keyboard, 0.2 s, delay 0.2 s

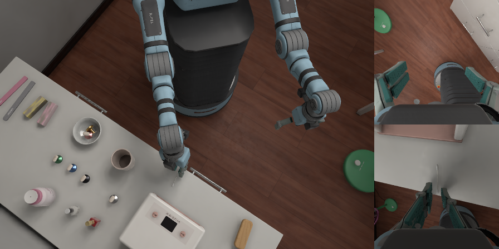R -26 975 102, 7 96 -26, -90 18 39, 20. L 386 969 260, 0 100 0, -98 0 -20, 120. Camera 1007, 0 97 26, 100 0 0

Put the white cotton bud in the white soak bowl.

R> f4 s1
